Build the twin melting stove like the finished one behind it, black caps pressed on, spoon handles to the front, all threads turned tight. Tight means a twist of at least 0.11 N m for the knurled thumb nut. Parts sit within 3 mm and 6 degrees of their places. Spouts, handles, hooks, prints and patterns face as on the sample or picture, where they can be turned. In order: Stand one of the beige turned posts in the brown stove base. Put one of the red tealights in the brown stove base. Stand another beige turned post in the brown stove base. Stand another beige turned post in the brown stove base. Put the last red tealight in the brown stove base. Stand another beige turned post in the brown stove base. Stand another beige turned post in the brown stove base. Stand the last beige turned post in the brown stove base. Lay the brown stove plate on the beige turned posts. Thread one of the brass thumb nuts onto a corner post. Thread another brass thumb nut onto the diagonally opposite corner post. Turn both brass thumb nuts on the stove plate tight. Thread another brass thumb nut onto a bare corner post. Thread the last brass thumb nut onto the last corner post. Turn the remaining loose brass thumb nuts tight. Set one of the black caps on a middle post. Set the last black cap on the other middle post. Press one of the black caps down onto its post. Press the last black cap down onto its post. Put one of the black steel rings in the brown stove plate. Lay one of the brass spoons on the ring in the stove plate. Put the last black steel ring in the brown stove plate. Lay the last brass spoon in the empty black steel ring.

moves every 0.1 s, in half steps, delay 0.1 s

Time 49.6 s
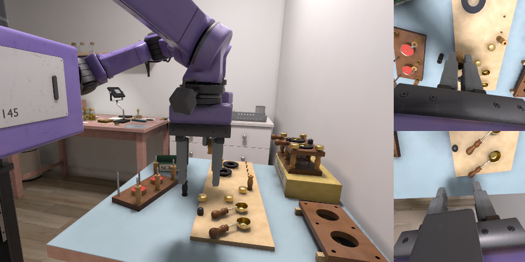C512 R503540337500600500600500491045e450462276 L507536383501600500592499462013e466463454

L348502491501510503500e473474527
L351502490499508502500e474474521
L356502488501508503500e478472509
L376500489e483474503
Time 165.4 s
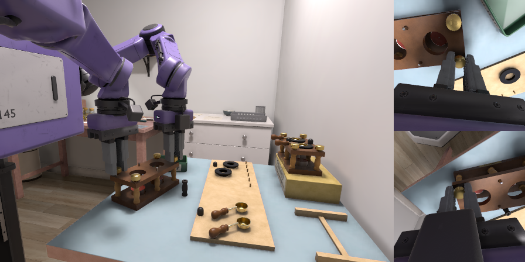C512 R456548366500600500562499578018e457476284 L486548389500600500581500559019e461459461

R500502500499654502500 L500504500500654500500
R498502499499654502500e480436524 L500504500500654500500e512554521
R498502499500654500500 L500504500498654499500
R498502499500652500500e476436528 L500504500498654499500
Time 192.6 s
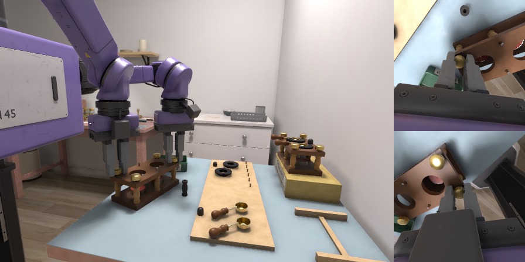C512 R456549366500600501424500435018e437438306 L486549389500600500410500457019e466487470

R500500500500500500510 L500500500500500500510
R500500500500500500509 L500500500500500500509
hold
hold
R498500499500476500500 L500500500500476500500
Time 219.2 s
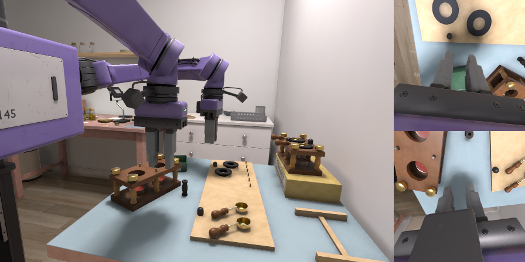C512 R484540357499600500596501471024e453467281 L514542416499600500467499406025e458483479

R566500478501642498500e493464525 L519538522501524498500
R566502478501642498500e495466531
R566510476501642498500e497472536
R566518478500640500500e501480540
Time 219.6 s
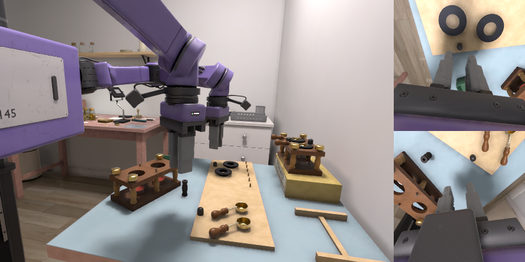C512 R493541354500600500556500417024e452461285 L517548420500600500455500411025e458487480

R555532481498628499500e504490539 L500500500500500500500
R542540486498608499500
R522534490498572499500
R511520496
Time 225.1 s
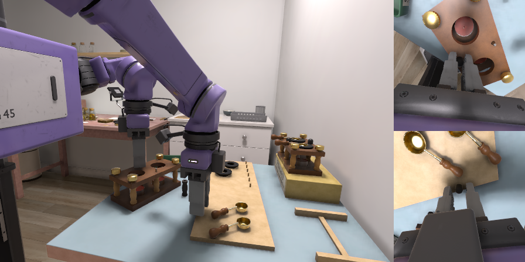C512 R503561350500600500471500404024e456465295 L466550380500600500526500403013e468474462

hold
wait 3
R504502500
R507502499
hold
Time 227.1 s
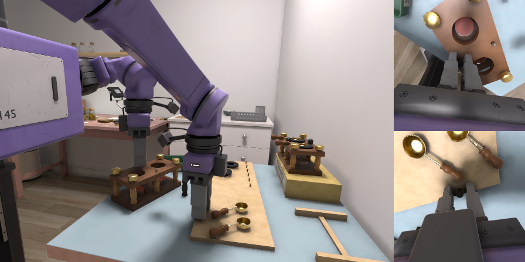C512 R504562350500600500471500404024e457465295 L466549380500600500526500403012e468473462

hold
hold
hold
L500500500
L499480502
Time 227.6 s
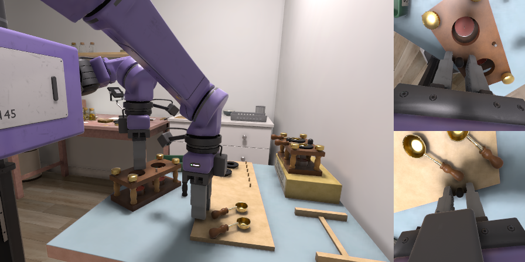C512 R504562350500600500471500404024e457465295 L466550380500600500526500403025e468474461

L499462502500500500475e491486509
L500460500
hold
hold
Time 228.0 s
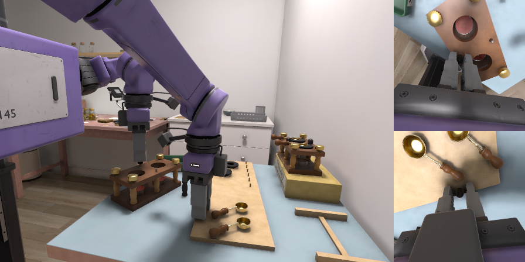C512 R504562350500600500471500404024e457465295 L466546381500600500526500403012e467472462

L500500500
L500508500
L500516500
L500528500
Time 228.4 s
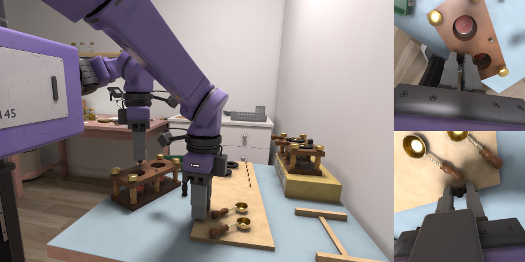C512 R504563350500600500471500404024e457465295 L466545380500600500526500403012e467472462

L500534500
L500528500
hold
hold
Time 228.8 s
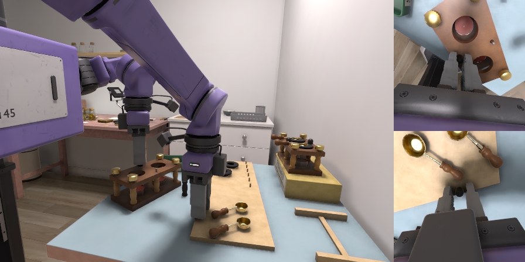C512 R504562350500600500471500404024e457465295 L466548380501600500526500403013e468473462

hold
hold
hold
L500496500
R503500499500500500476 L500480500499500502513
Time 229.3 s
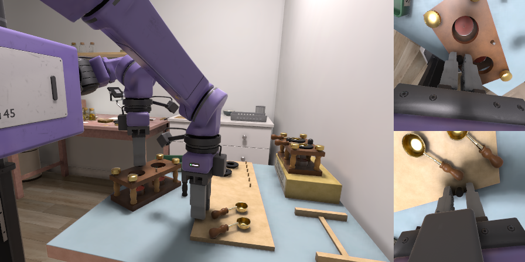C512 R504562350500600500471500404024e457465295 L466548380501600500526500403012e468473462

L500476500
R500500500 L500478500500500500500
hold
L500494500
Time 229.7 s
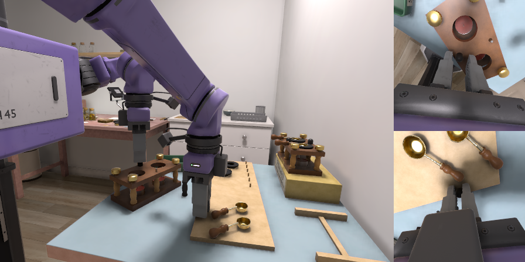C512 R504562350500600500471500404012e457465295 L466545380500600500526500403025e467471462

L502486501
R500494500 L505472504500498500500e491492509
R500456500 L519466524500488500500e480494528
R497416503 L541470545500476500500e471502548
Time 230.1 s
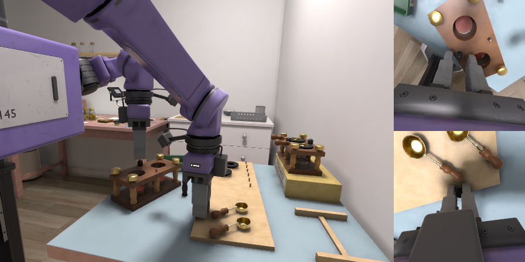C512 R504562350500600500471500404012e457465295 L466543381500600500526500404025e466470463

R484384515 L555480563500464500500
R463380531499498502500e464438497 L562490571500458500500
R434408556499496502500e466442511 L561496573500454500500
R410444575e473452525 L562498571500454500500
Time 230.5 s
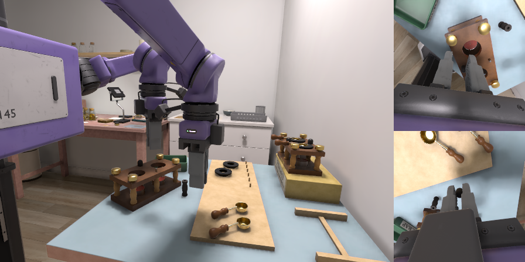C512 R503548352501600500471501404012e452457294 L473540388500600500541500409025e461471471

R393476587499496502500e477458540 L564500572502454501500
R392492589e482464549 L564500572502458501500
R405498577500496500500e485472546 L556502564502464501500
R426500560 L546500552501472498500
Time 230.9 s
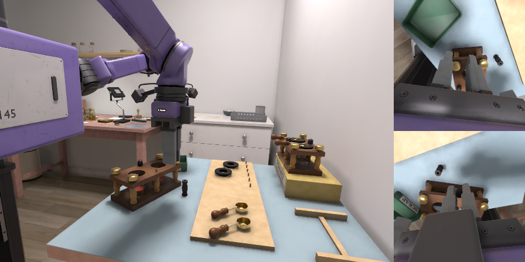C512 R486541366500600500473500404012e448450299 L484540401499600500564500423025e456473479

R452500537502498501500 L530500531
L517500517501492498500
hold
hold
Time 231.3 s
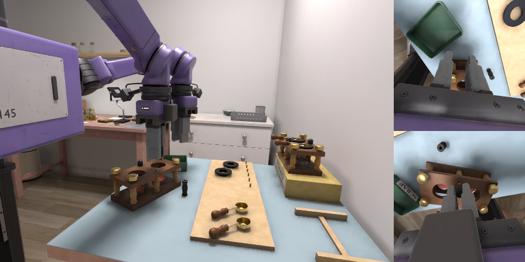C512 R478541372500600500474500403012e447447304 L489540407500600500571500430025e453475482

hold
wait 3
R498500499
R497498501
hold
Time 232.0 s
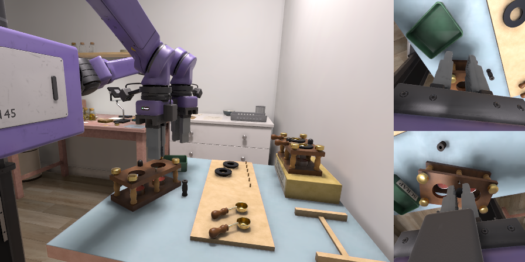C512 R478541372500600500474500403012e447447304 L489540407500600500571500430025e453475482

hold
R500500500
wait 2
R500518500
R500536500
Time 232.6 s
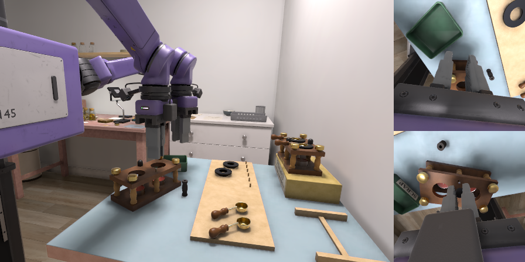C512 R478540372500600500474500403012e447447304 L489540407500600500571500430025e453475482

R500542500
R500536500
R500528500
R500524500500500500512
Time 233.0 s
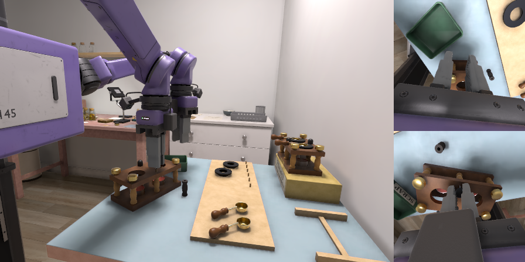C512 R478546372500600500474500403012e448449306 L489540407500600500571500430025e453475482

R500516500
R500510500
hold
R500498500
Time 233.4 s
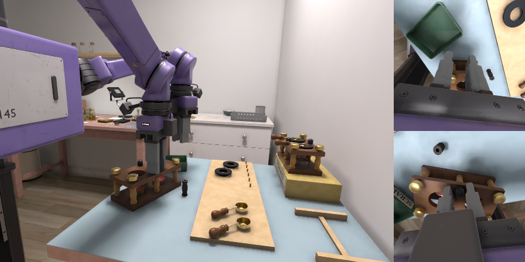C512 R478549372500600500474500403024e449450307 L489540407500600500571500430025e453475482

R499482497e496496489
R499466497500500500476e492490485
R499466497
hold
hold
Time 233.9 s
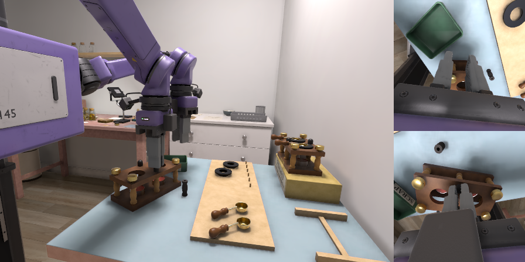C512 R478545372500600500474500403000e448449305 L489540407500600500571500430025e453475482

hold
R499502497
R498504495
R498510495
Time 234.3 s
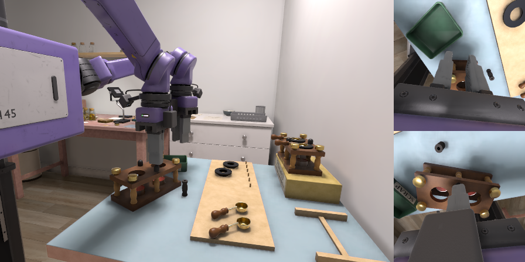C512 R478544372500600500474500403000e448449305 L489540407500600500571500430025e453475482

R500516496
R499520497
R500522500
R498526499
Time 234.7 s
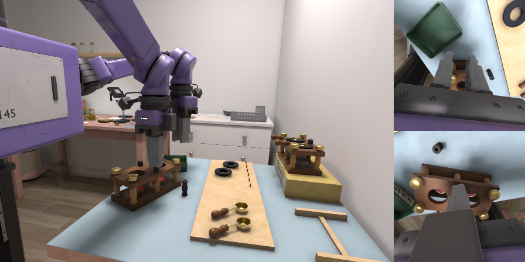C512 R477546371500600500474500403000e448449304 L489540407500600500571500430025e453475482

R500532500
hold
hold
hold
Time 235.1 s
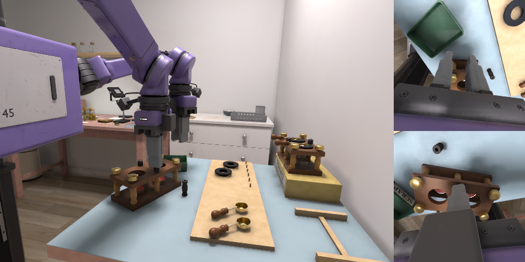C512 R477546371501600501474501403000e448449305 L489539407500600500571500430025e453475482

R498510499
R495492502e497498497
R477482516e491490505
R454476532e486482516
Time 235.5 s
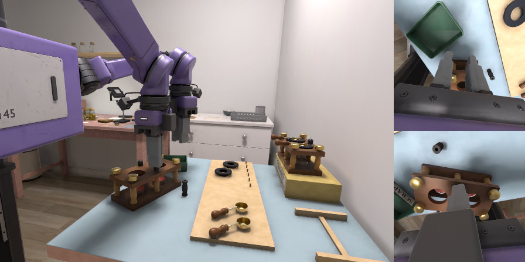C512 R477546371500600500474501403000e448449305 L489540407500600500571500430025e453475482

R435480545e481478531
R429490549e483480536
R447504537
R470512521
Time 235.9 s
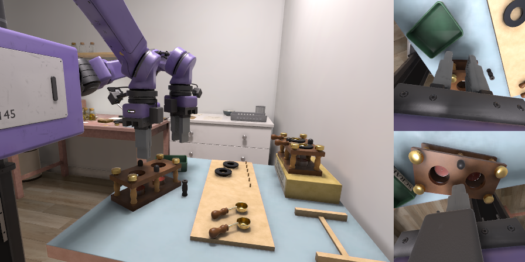C512 R468543378500600500474500403000e445446308 L489540407500600500571500430025e453475482

R489520508
R496524503
R498524499
R500524500
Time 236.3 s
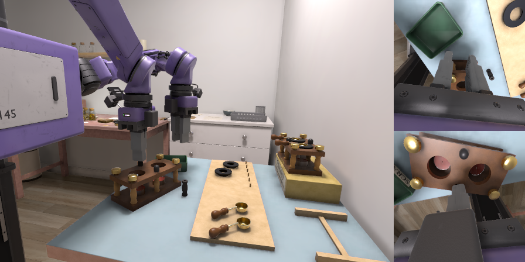C512 R466546380500600500474500403000e445446311 L489540407500600500571500430025e453475482

R500526500
R500532500
hold
hold
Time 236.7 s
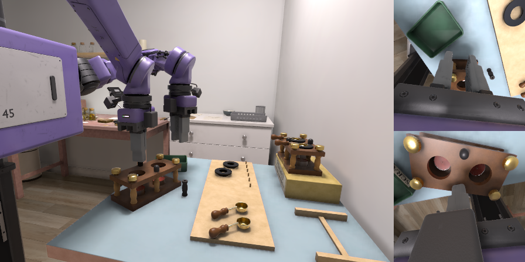C512 R465546380501600501474501403000e445446312 L489539407500600500571500430025e453475482

hold
R501510498
R500492500499500502525e501500494
R500490500
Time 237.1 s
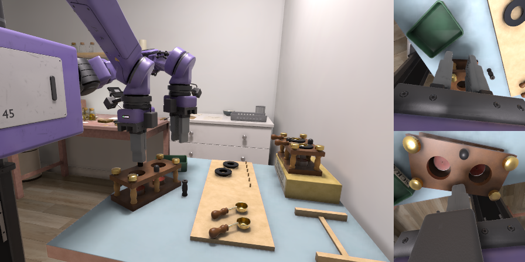C512 R465546380501600501474501403000e445446312 L489540407500600500571500430025e453475482

R501490503
L500498500
R498496499
R499504502
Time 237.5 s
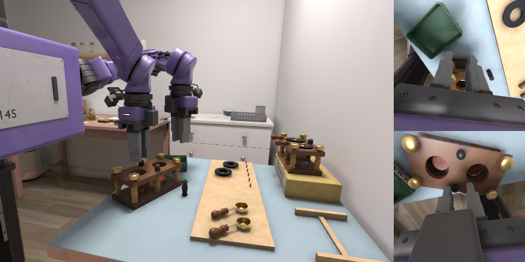C512 R465545380500600500474500403025e445446311 L489540407500600500571500430025e453475482

R503514508
R503522508
R502524505
R500518500
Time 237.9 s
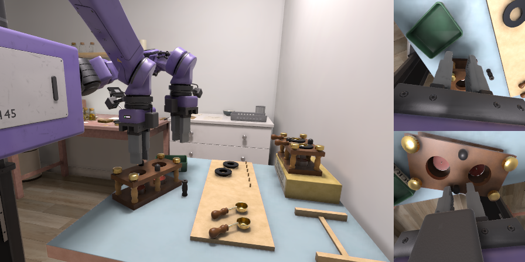C512 R466546381500600500474500403025e446447312 L489540407500600500571500430025e453475482

R500510500
hold
R500502500500500500475
hold
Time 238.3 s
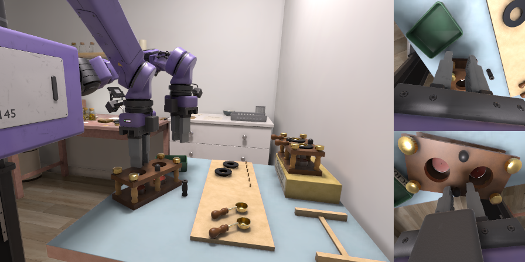C512 R466549381500600500474500403025e446447313 L489540407500600500571500430025e453475482

hold
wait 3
R500496500
R500492500
hold
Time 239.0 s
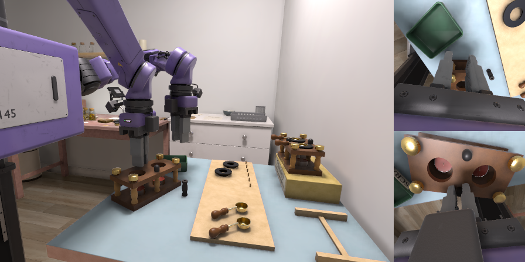C512 R466549381500600500474500403012e446447313 L489540407500600500571500430025e453475482

hold
hold
hold
R500502500
R500506500500500500515
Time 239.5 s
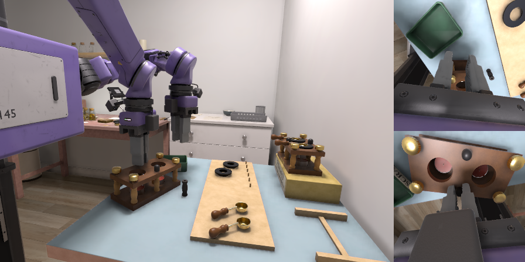C512 R466548381500600500474500403012e446447313 L489540407500600500571500430025e453475482

R500508500
hold
hold
R498498499
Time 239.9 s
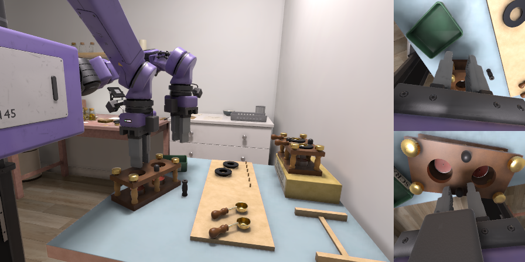C512 R466549381500600501474500403027e446447313 L489540407500600500571500430025e453475482

R498484499
R502468496
R524464482e497494474
R546470466e504502462
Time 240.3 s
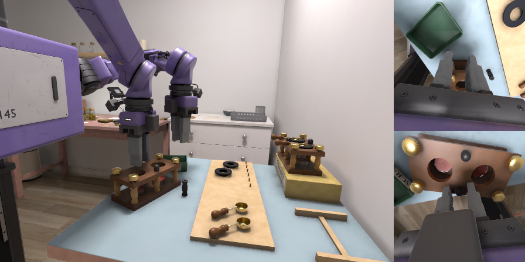C512 R466547381500600501474500403027e446447313 L489540407500600500571500430025e453475482

R566488453e513514458
R570504449e518520462
R551524462e519524478
R528536478e517522492
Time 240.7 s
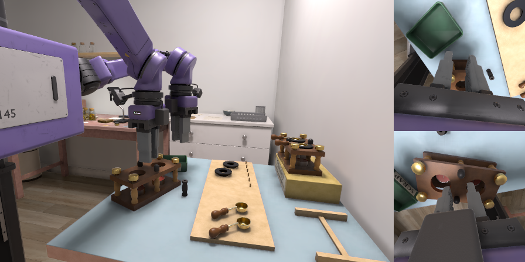C512 R474544375500600501474501403027e447448307 L489540407500600500571500430025e453475482

R510532493e512516503
Re506508505
hold
R498502499500500500473
